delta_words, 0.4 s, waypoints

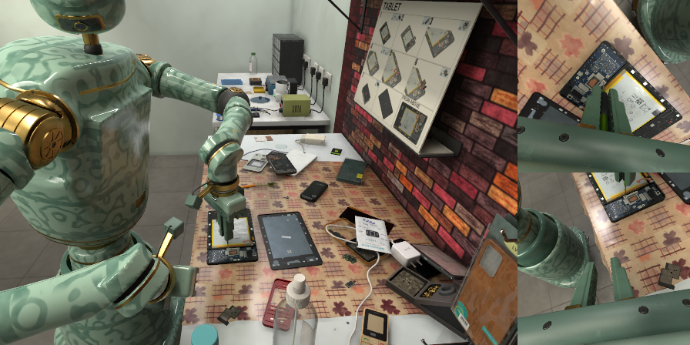R -149 483 444, 6 74 68, 100 0 -9, 20. L -71 495 599, 1 100 0, -60 1 80, 10. Base. Camera 553, 1 48 88, 100 -1 0

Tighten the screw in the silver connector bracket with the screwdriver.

R right 1 L down 6 away 2 tipaway 1 cw 51 tipleft 1 close 10 B500500500
